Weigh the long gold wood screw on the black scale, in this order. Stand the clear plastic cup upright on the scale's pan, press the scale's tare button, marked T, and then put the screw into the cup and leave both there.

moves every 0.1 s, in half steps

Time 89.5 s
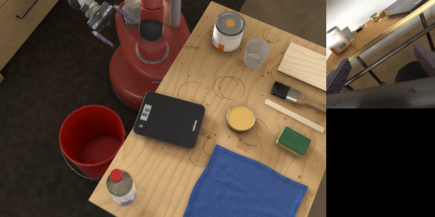C566 R454812465577507437438531428110e475792556

R500502498500500500484
R515496490500496502500
R539486474501488506500
R561476459501480510500
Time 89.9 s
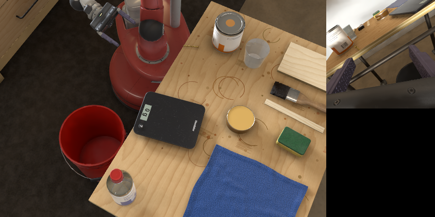C566 R458811463579509440440530426094e475792556

R579470449501474512500
R587466448500472514500
R591464448498472514500
R593464449498470514500
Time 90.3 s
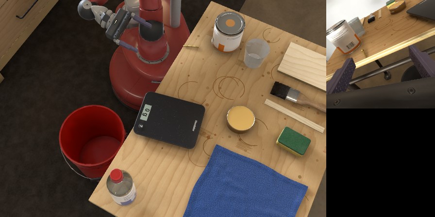C566 R479802451589518459456524414094e472789550

R592466451496470514500
R592468452496470514500
R594468455497470512500
R596470457495468511500
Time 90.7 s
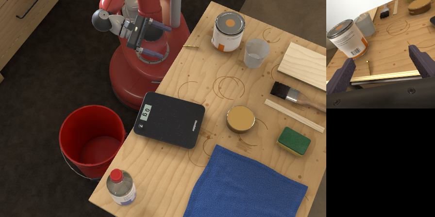C566 R496795443594526477472519406094e471786537

R595472459494468513500
R597472463494466513500
R599474467492466513500
R598476471491466511500
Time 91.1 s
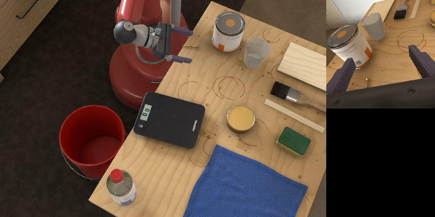C566 R518789435593536500495513401094e474783520

R598478475491466511500
R599482481493464511500
R600486488491464511500
R597490495491466509500
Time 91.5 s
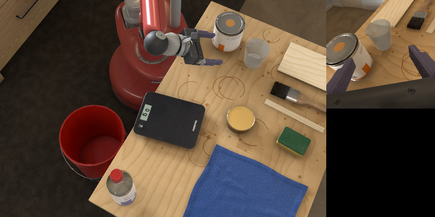C566 R542784430585546524524506403094e481785501

R597494501491466507500
R590498509491468507500
R579502513491472507500
R564504518491476505500
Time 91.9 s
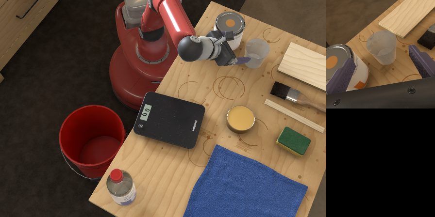C566 R561784432575553539545502411094e491789486

R554506518494480503500
R542508517496484502500
R529506513496488502500
R515504508
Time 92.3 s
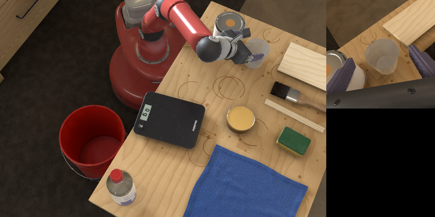C566 R569785434570556545554500416094e497793480

R504502504500498500500
hold
hold
R498502502
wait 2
R496504504
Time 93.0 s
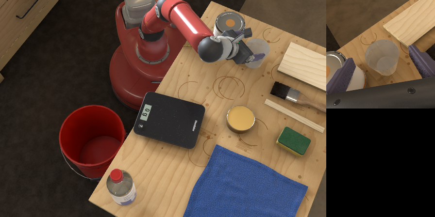C566 R570785435569556545554500416094e498793479

hold
hold
hold
R507520509500494500500
